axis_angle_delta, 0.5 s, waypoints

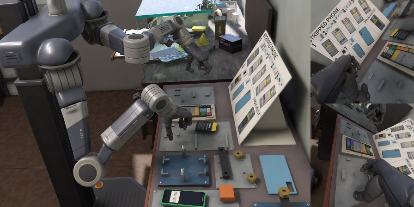R 408 -124 42, 0 0 -100, 53 85 0, 61, tips 14 9 124, 23 85 125, 6 85 125, -10 40 66, -21 39 60. L 498 201 102, 0 0 -100, -90 43 0, 27, tips 16 -17 106, 16 -76 108, 6 -43 74, -10 -40 66, -21 -39 60. Base. Camera 492 -1100 765, -13 84 -52, 99 8 -11

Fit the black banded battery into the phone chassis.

right position: 10.6 5.9 0.1; rotation: 0.03 -0.05 1.00 20.2; gripper: 6.1; thumb: 0.0 0.0 0.0; index: 0.0 0.0 0.0; middle: 0.0 0.0 0.0; ring: 0.0 0.0 0.0; little: 0.0 0.0 -0.1
left position: 0.0 0.0 0.0; gripper: 2.7; thumb: 0.0 0.0 0.0; index: 0.0 0.0 0.0; middle: -0.1 0.0 0.0; ring: 0.0 0.0 -0.1; little: 0.0 0.0 0.0
base: 0.0 0.0 0.0
